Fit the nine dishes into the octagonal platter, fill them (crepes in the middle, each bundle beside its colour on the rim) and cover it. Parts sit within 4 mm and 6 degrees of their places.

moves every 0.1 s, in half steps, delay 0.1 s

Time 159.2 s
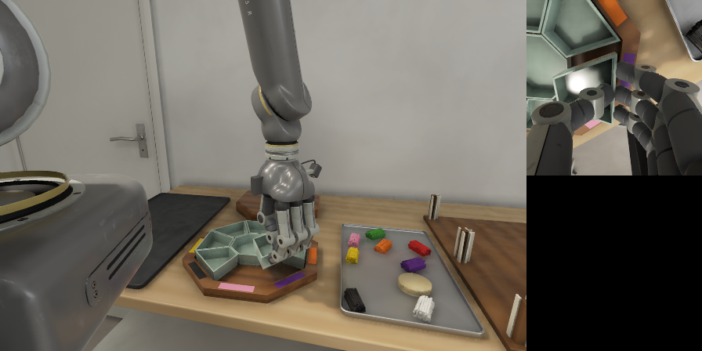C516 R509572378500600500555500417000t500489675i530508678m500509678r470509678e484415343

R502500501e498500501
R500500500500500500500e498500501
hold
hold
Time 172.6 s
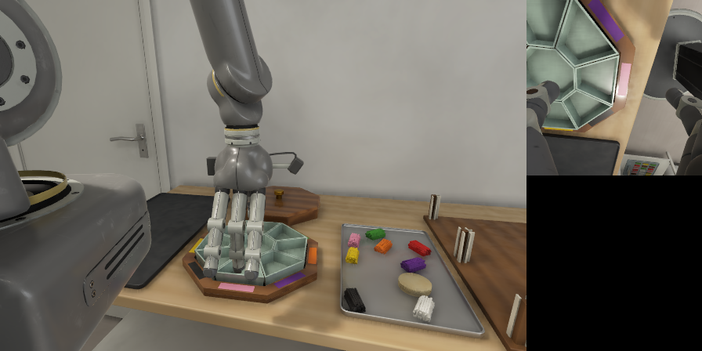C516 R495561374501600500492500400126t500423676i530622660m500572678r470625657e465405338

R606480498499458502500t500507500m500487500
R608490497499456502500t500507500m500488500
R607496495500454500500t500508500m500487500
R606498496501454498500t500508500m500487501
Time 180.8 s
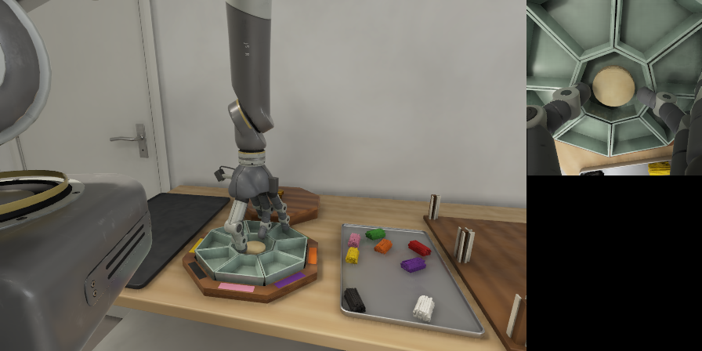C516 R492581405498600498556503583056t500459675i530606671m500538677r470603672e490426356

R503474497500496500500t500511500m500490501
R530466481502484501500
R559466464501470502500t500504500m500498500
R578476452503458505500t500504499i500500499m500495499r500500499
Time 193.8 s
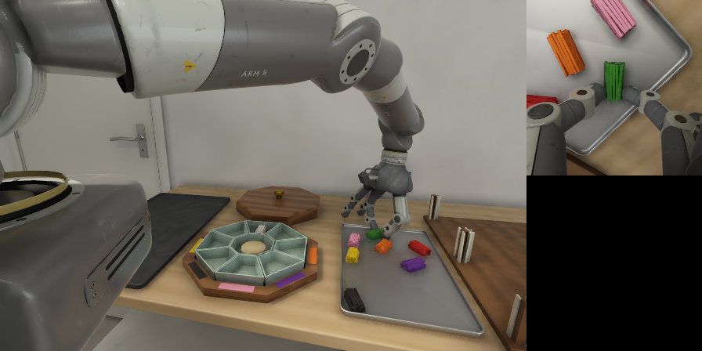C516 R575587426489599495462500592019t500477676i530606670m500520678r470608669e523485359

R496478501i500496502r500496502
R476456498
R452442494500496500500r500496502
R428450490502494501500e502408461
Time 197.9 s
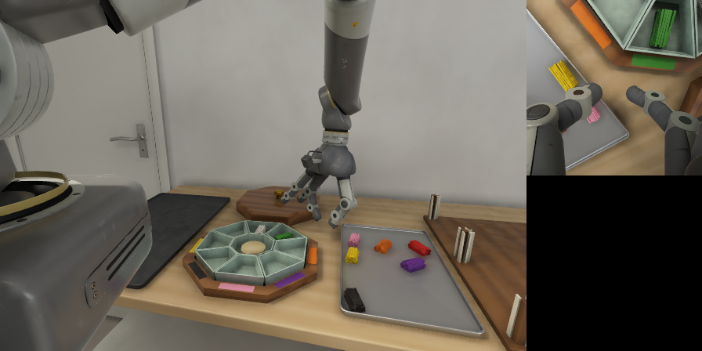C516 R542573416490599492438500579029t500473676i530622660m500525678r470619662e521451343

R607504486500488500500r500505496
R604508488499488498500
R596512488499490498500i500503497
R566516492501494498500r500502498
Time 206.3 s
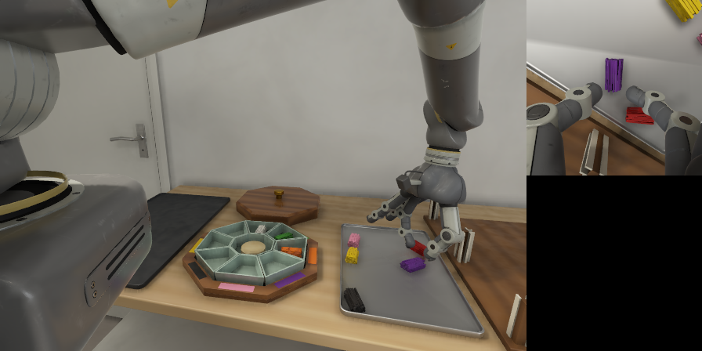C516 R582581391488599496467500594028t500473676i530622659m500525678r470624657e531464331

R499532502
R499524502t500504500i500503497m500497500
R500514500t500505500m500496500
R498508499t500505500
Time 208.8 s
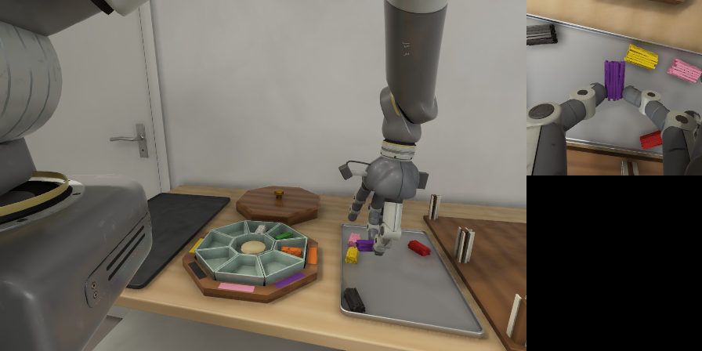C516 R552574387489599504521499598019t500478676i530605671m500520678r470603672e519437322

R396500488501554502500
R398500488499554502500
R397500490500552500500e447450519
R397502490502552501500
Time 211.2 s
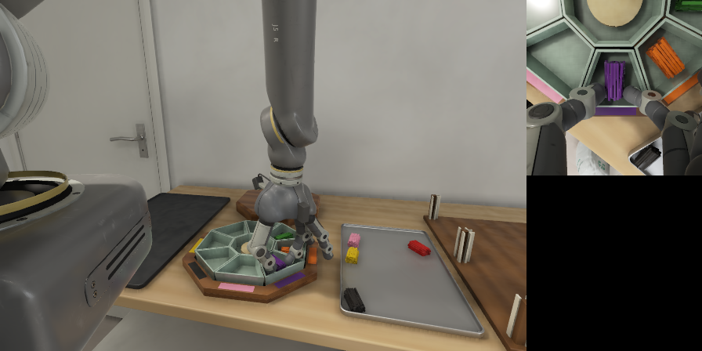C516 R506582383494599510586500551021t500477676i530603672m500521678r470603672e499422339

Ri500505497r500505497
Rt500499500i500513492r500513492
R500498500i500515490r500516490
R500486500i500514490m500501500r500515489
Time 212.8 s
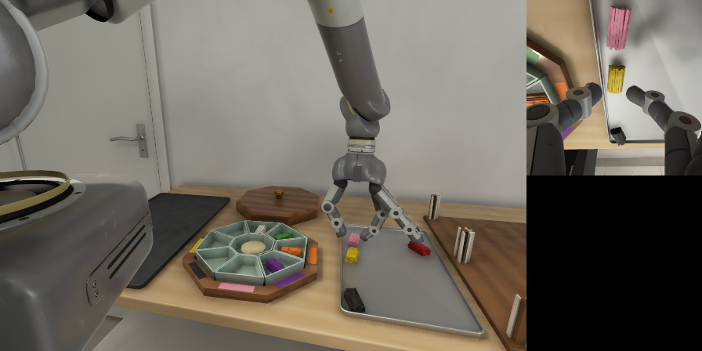C516 R551577402494599489592501461029t500473676i530625657m500525678r470625657e504441358

R501502502
hold
hold
R501510498
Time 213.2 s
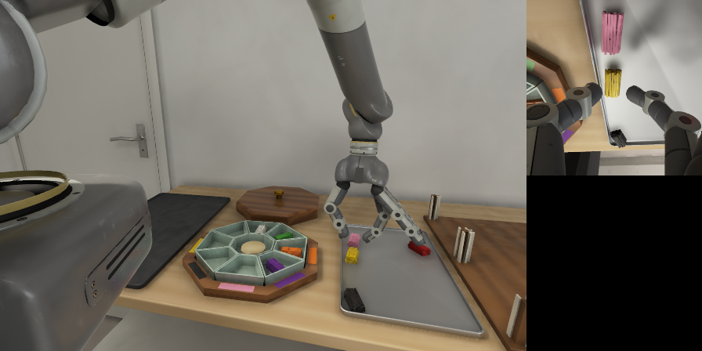C516 R551577403494599488592501460029t500473676i530625657m500525678r470625657e504442358

R503520497
R505528497
R504530499502500499500
R500524500
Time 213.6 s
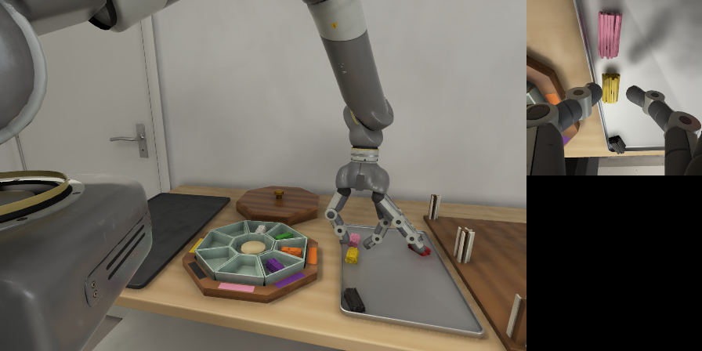C516 R552583402494599489592501460029t500473676i530625657m500525678r470625657e506445360

R500512500
R505504497
R512500493500502500500
R515500489500514500500e510506492
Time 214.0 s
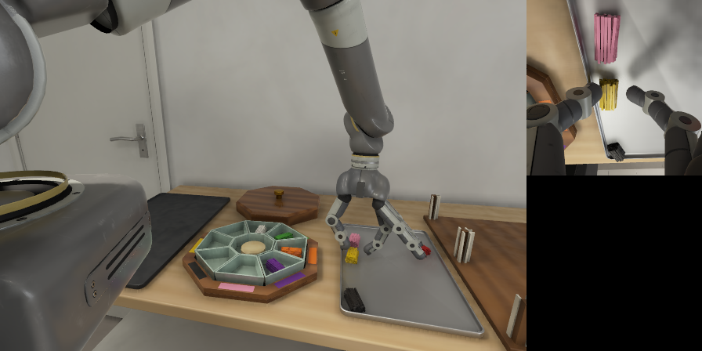C516 R553584402495599489592501460029t500473676i530625657m500525678r470625657e507446359

R515500489500528500500e510504492
R514500487500536500500e508502494
R509500488500536500500
R496504499500520500500
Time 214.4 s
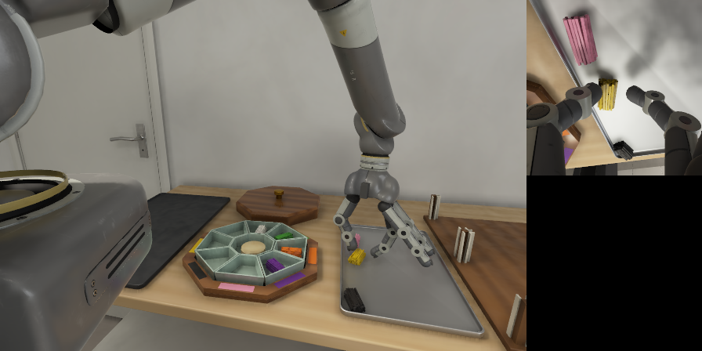C516 R556584399492599491579501439029t500473676i530625657m500525678r470625657e509447358

R487508511500506500500
R489514512
R497514505t500505500m500495500
R500508500
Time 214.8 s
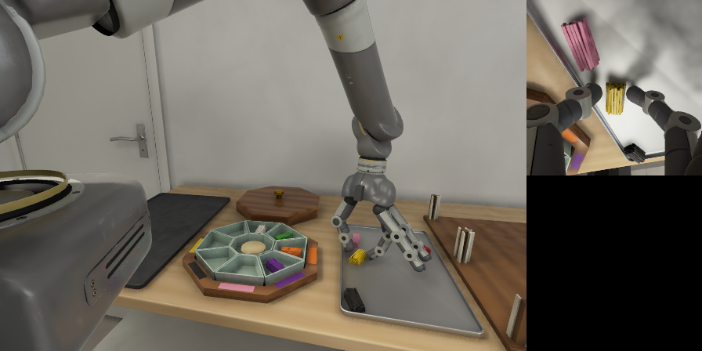C516 R554587401492599491577501436028t500473676i530625657m500525678r470625657e508448360

Rt500505500m500495500
Rt500505500m500495500
Rt500502499m500498499
Rt500504498i500498502m500493497r500496503
Rt500504498i500494505m500493497r500493506
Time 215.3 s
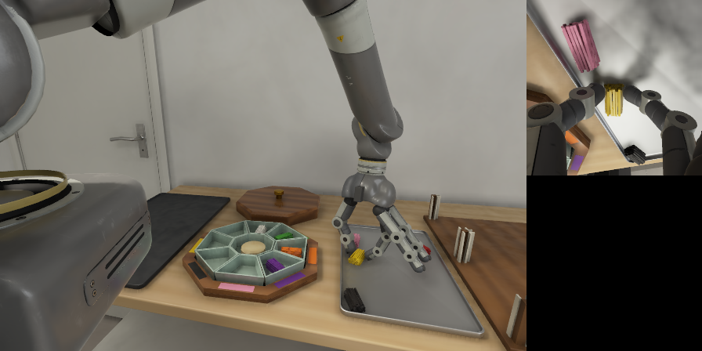C516 R554587401492599491577501437021t500477676i530625657m500521678r470625657e508448360

Rt500505499i500491507m500493498r500493506
Ri500492507r500492506
Ri500492506r500492506
Ri500492506r500492506
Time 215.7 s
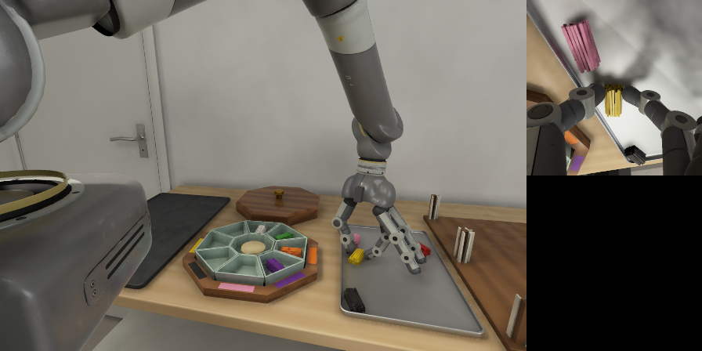C516 R554587401492599491577501437019t500477676i530617664m500519678r470616664e508448360

Ri500494504r500492505
Ri500496503r500494504
R501502498
Ri500497502r500496502
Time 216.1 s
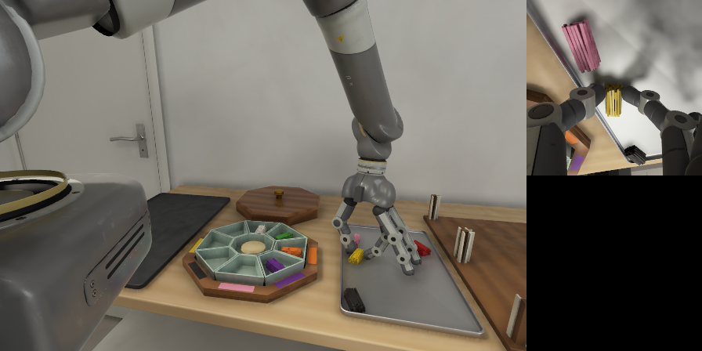C516 R554587401491599491577501437018t500477676i530610669m500519678r470607670e508448360

R501500498i500499500
R501490498
R494478498498496499500t500505498i500499500r500498501
R470458503498480499500i500497502
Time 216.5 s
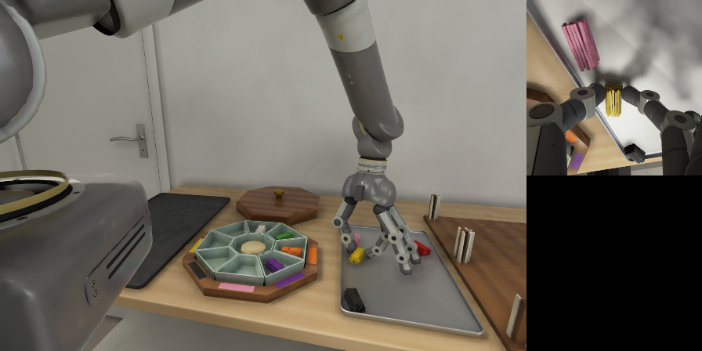C516 R554584401492599491578501437018t500478676i530608670m500519678r470603672e507446359

R442446508501462498500i500495503
R416454511501448498500
R402472510498438499500e452450496
R398486511498434499500e455458499
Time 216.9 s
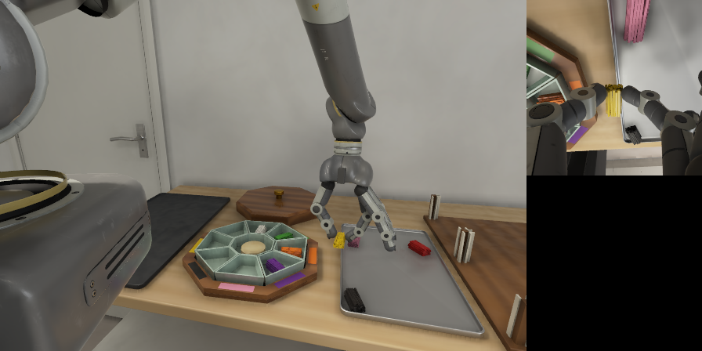C516 R537575403497599489596500471017t500479675i530603672m500519678r470603672e497434358

R398492511498432499500e454462503
R394494512498432499500e453468504
R394498512498434499500
R396500510500434500500
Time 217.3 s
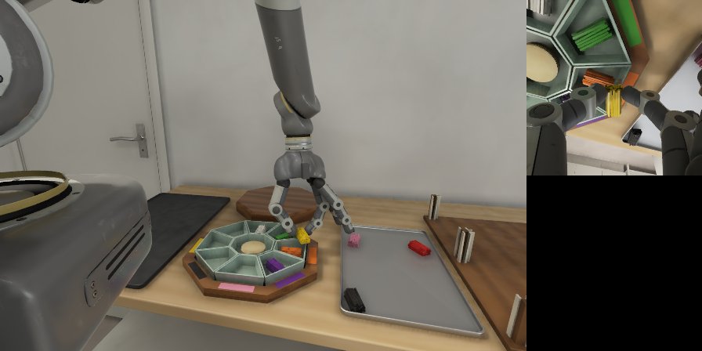C516 R514574405505599488597498523017t500479675i530603672m500519678r470603672e487426359

R396500510500434500500
R396500510500432500500
R396500510500432500500
R396500510502434501500
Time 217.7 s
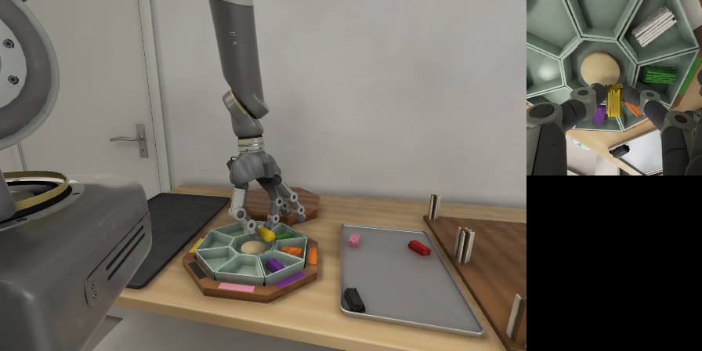C516 R491574407510599493572498569017t500479675i530603672m500519678r470603672e476422360

R399502509502434501500e461488506
R403504508500436500500e465492509
R413506509500444500500e466496512
R438508507502462501500e477500510
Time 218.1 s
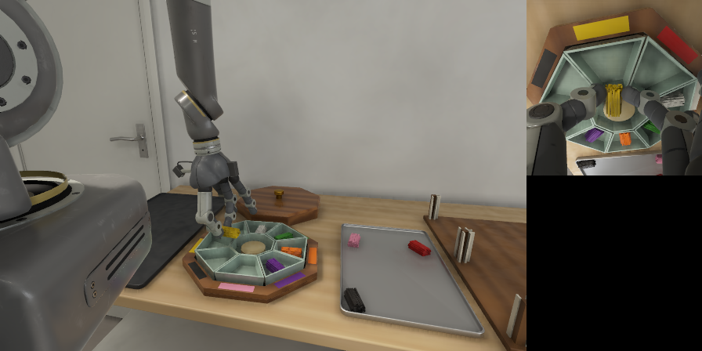C516 R469575409513599499532497595017t500479675i530603672m500519678r470603672e467420363

R468508502501480502500
R487504501499492502500
hold
hold
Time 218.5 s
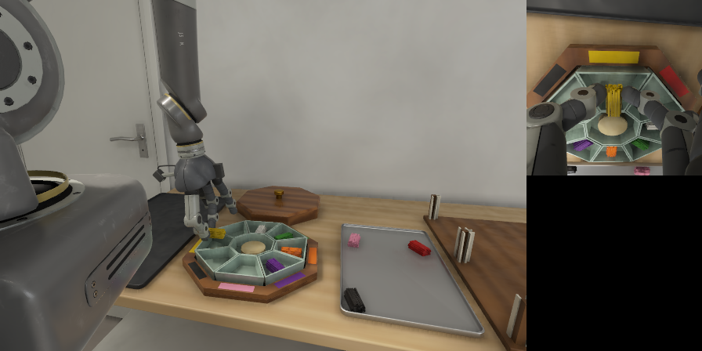C516 R465576410512599501522496597017t500479675i530603672m500519678r470603672e465420364

hold
R502508499502500499500
R501518498504498499500
R499526498
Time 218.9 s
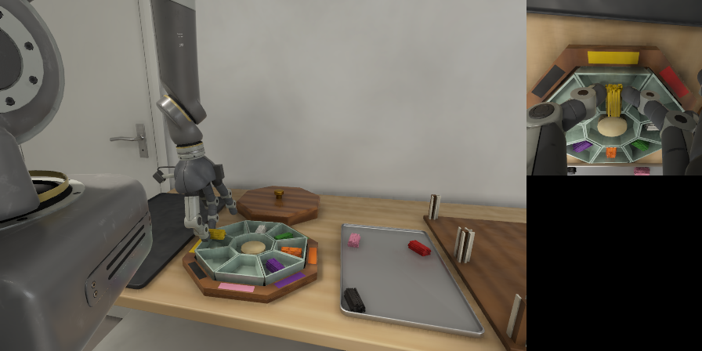C516 R465578410513599502522495597017t500479675i530603672m500519678r470603672e464421365

R501530498
R502524501502500499500
R500512500t500503499m500495499
Rt500501500m500498500
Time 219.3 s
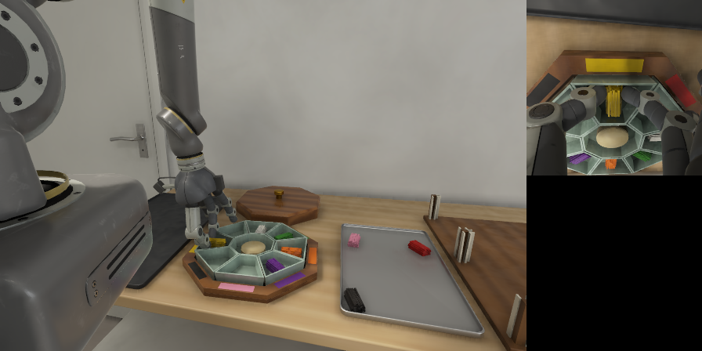C516 R465583410513599503521494597017t500479675i530603672m500519678r470603672e462423369

R500500500t500499500m500501500
Rt500498500m500502500
hold
hold
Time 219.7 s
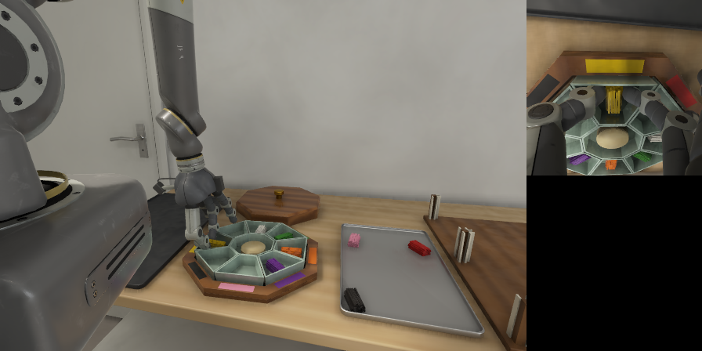C516 R465583410513599504521494597021t500477676i530603672m500521678r470603672e462423369

hold
Ri500507496r500507496
Rt500499500i500514491r500514491
Ri500516489r500516489
Ri500513490m500501500r500514489
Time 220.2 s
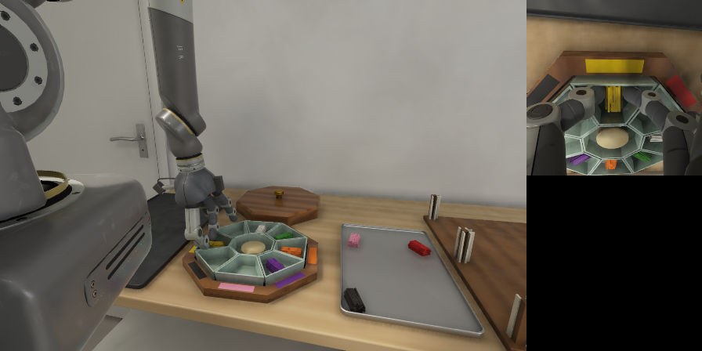C516 R465583410513599504521494597022t500477676i530612667m500521678r470611667e462423369

Rt500502500i500510491m500498500r500511491
R500496500i500504496m500495499r500505496
R502492499499498502500i500504496m500497500r500504497
R511490499499496510500t500502500i500501500m500496499r500500501
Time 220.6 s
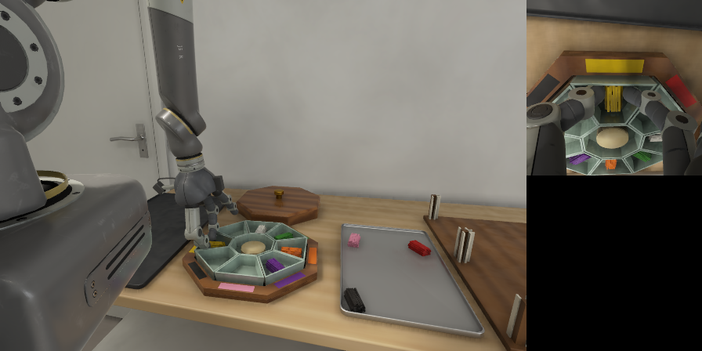C516 R465582410513599504521494598018t500478676i530622658m500519678r470623658e463423368

R518492501499494518500i500502499m500501500r500501499e569502472
R518498501500494516500
R510504501499496510500r500501499
R502502501500498506500
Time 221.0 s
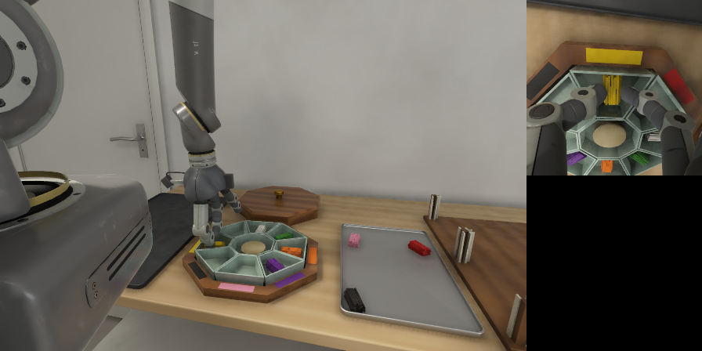C516 R468581410503600504517496598016t500479675i530625657m500519678r470624657e475424364

hold
hold
R500502500t500503500m500497500
Rt500504500m500496500
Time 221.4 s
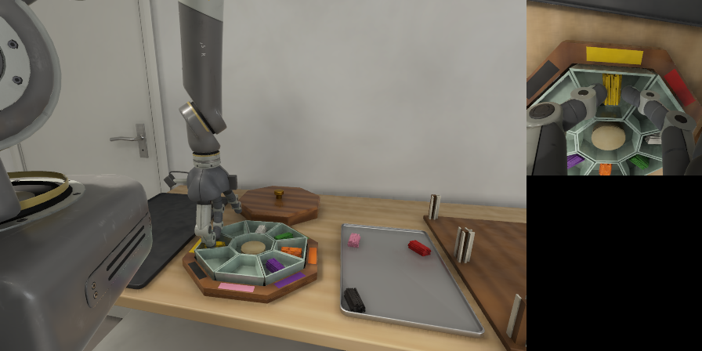C516 R468581410501600504517496598017t500479675i530625657m500519678r470625657e476424363

Rm500496500
Rt500504500m500496500
Rt500504500m500496500
Rt500504500m500496500
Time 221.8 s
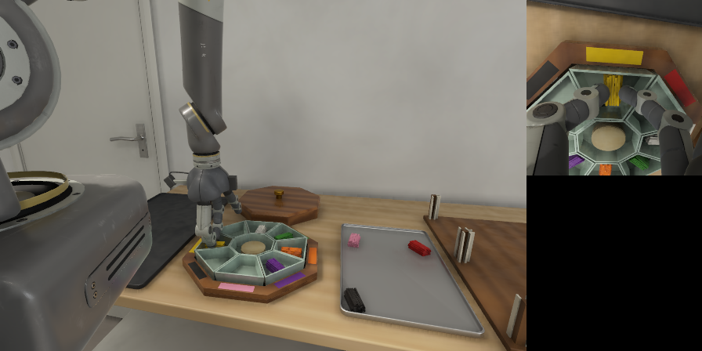C516 R468582410501600504517496598008t500483675i530625657m500515678r470625657e476424363

Rt500504500m500496500
Rt500501500m500497499r500499501
Rt500502499i500497503m500495498r500494505
Rt500502499i500495504m500495498r500493506
R502500501500502500500i500494505r500493506
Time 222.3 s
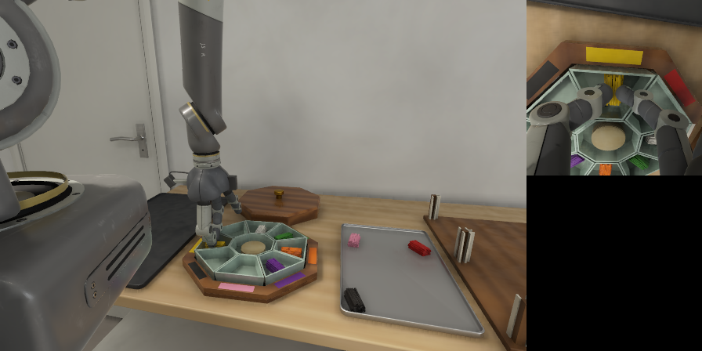C516 R468581410501600504517496598002t500486675i530623658m500511677r470622659e476424363

R502500499500504500500i500495504r500492506
R504500499500504500500i500494505
Ri500494504
R502500501500502500500i500496503r500497502
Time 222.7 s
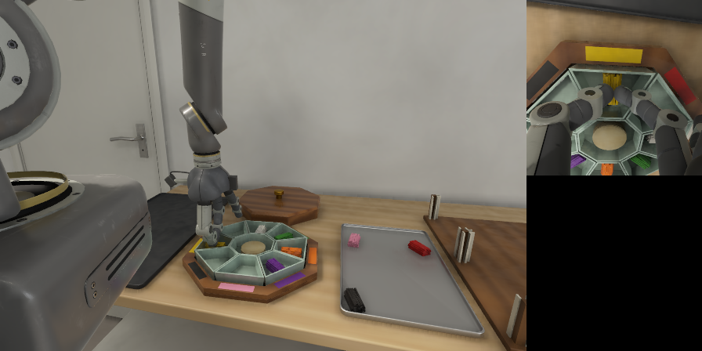C516 R469581410501600504519496598000t500487675i530617664m500509677r470614666e476424363

Rt500499500i500501499m500501500r500501499
Rt500495501i500508494m500506501r500507495
Rt500492501i500510492m500510501r500512491
Rt500492501i500509493m500509501
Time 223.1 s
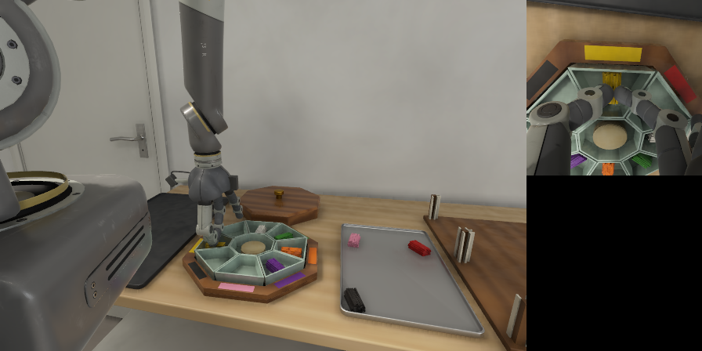C516 R469581410501600504520496598003t500486675i530618663m500512677r470616664e476424363

Rt500493501r500506495
Rt500497500
hold
Ri500502498
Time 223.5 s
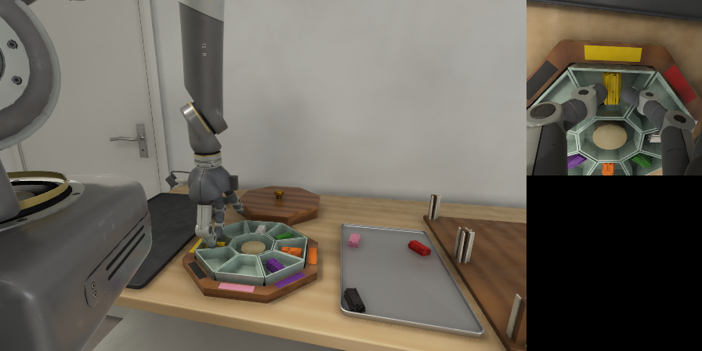C516 R469581410501600504520496598017t500479676i530623658m500519678r470624657e476424363

R500492500
R500486500
R501490498
hold
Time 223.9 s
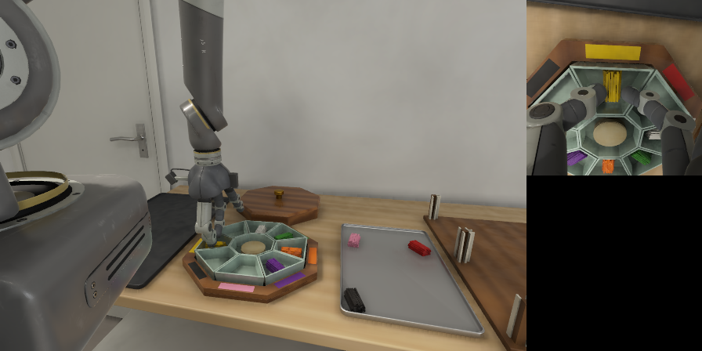C516 R469580409501600504520496598017t500479676i530623659m500519678r470624657e476423362

hold
R499486502
R506470502500504500500t500496500m500505500
R539464500498524499500t500494500m500506500
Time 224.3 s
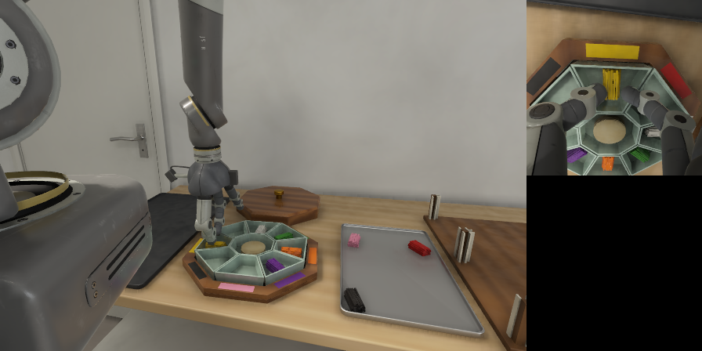C516 R469576410501600504521496598018t500478676i530623659m500520678r470624657e476421359

R578466502498546501500
R600478505499560502500
R608490505499564502500
R609496503499566502500e542514488
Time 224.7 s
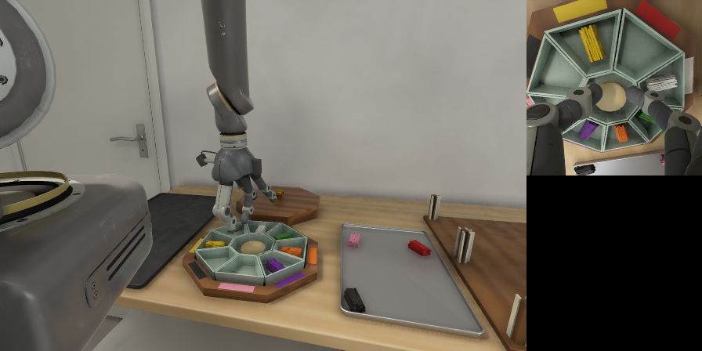C516 R489571411501600502559497580028t500473676i530623659m500525678r470624657e482420354

R611498504499566502500
R613500504501566502500
R608500505502566501500
R609500503500566500500
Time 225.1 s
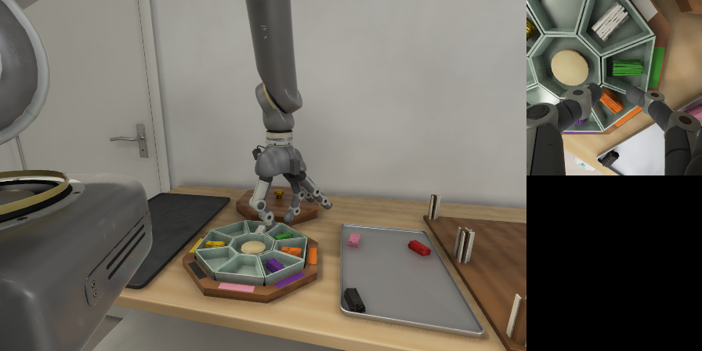C516 R514571412500600502592499540029t500473676i530623659m500525678r470625657e491425353

R611502504500566500500
R610504506502566501500
R608506505502566501500e536536505
R607512503502564501500
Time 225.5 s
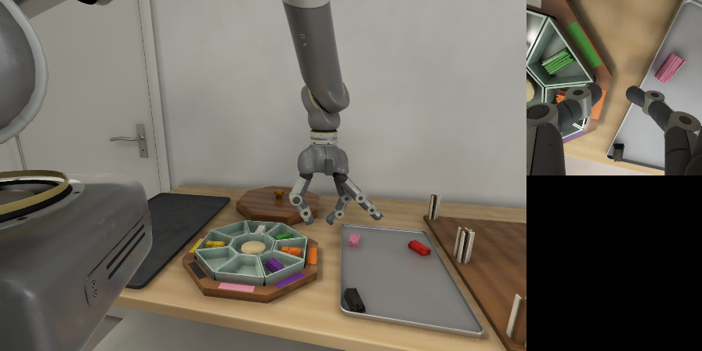C516 R538572413500600502599500489029t500473676i530623659m500525678r470625657e499432354

R598518503502558499500
R565522502502540499500
R531522502501520498500
R512512501
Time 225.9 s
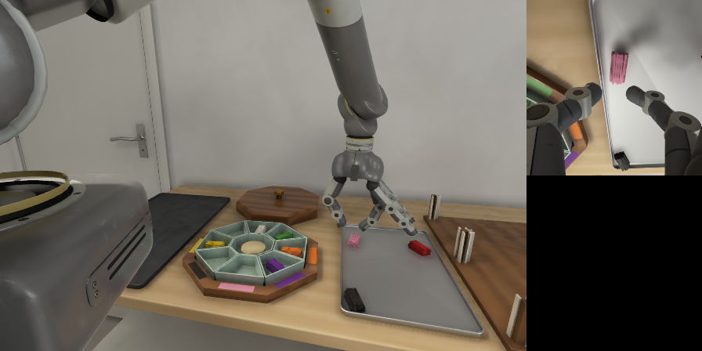C516 R554576413500600503591501458029t500473676i530623659m500525678r470625657e504441357

hold
R498500499
hold
R500502500
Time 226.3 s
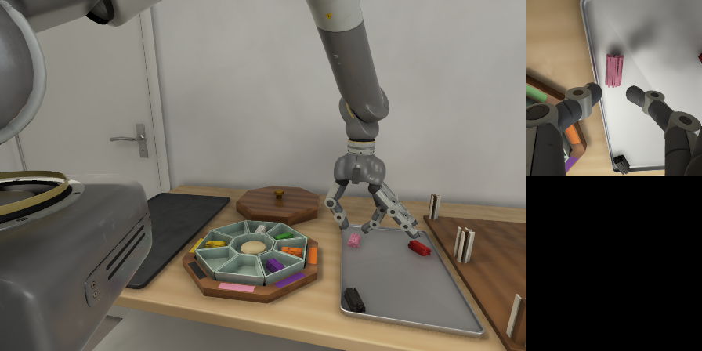C516 R554577413501600503591500458029t500473676i530623659m500525678r470625657e504441358

R504508499500502500500
R507518498
R504528499
R502532499
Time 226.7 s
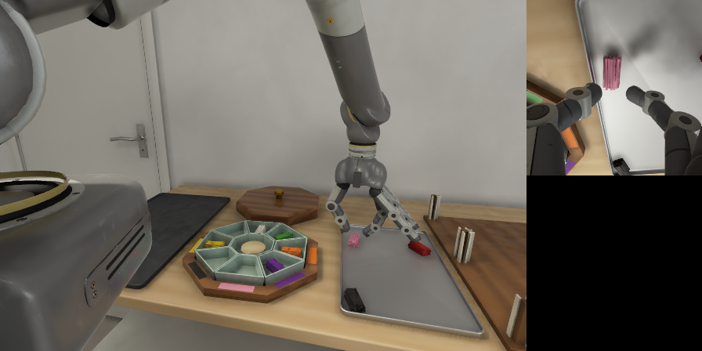C516 R555581413501600503591500457029t500473676i530623659m500525678r470625657e506443359

R500524500
R501512498
R507504496
R512502493502498501500
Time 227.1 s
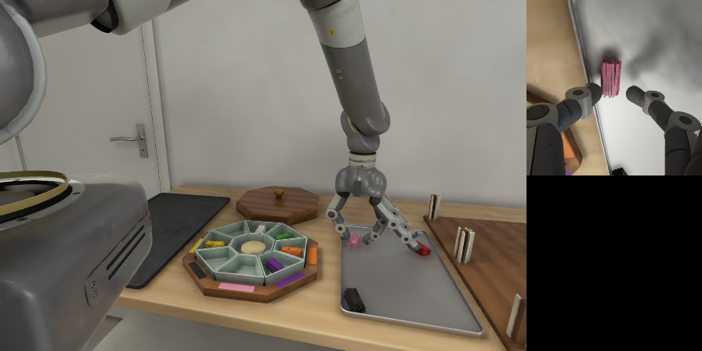C516 R556584413501600503591500458029t500473676i530623659m500525678r470625657e507446359

R516500494502486501500
R517498496500472500500
R516500500500466500500
R514502502500466500500
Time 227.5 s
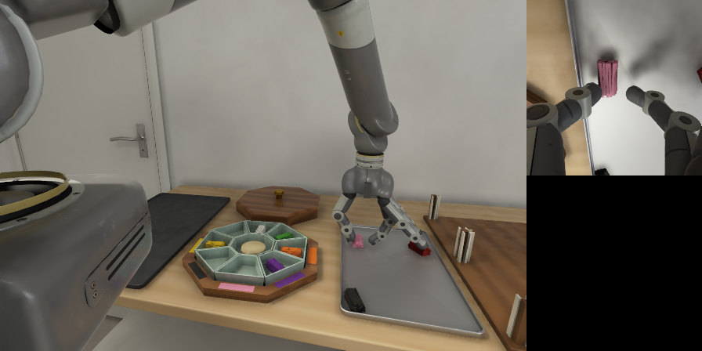C516 R559584412500600503597501474029t500473676i530623659m500525678r470625657e510447357

R499504502500478500500
R483508502
R483512502
R494512500t500504500i500502498m500496500
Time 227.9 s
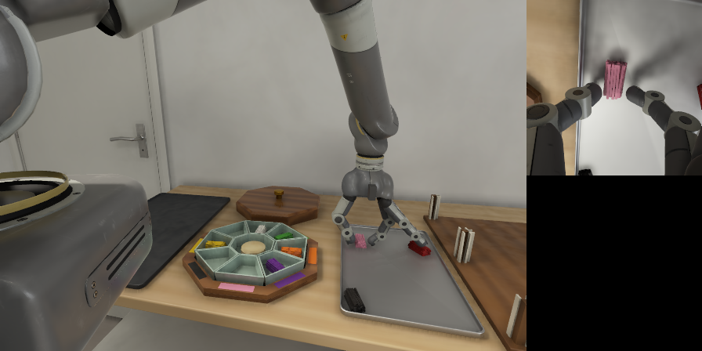C516 R558586412500600503599501484029t500473676i530623659m500525678r470625657e511448357

R500510500t500505500m500495500
hold
Rt500505500m500495500
Rt500501500m500498500
